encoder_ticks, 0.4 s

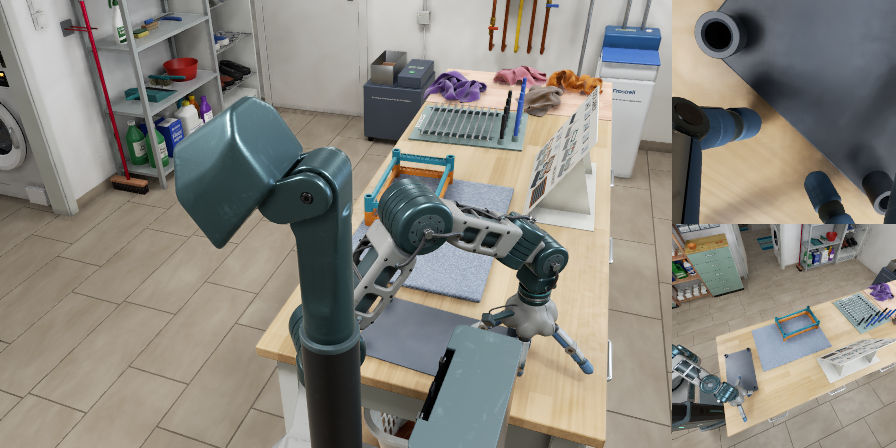R joints 71 67 28 97 -1 54 -48, -190 -433 908, 0 0 -100, 0 -100 0, 54, tips 0 -36 158, 124 0 138, 0 36 157, -124 0 138. Torso joints 582. Base. Camera -235 500 1812, 37 -75 -55, -91 -41 -4
2857,2809,2371,3154,2042,2668,1507,54,0,-36,158,124,0,138,0,36,157,-124,0,138,582,0,0,2048

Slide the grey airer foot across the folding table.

2846,2814,2391,3171,2044,2630,1519,53,0,-36,158,124,0,138,0,37,158,-124,0,138,582,0,0,2048
